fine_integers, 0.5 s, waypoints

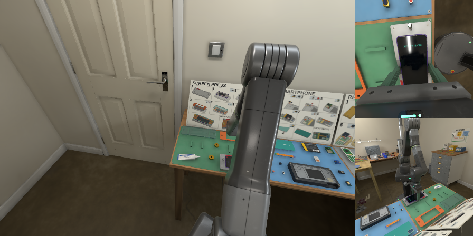R 501 87 32, 3 -6 -100, -91 -42 0, 76. Base. Camera -99 52 726, 63 46 -63, 59 -81 0
50120,8716,3245,26206,-16680,922,7640,0,0,0

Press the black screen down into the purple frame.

50269,8171,4347,26504,-16864,41,7640,-10,-24,-5
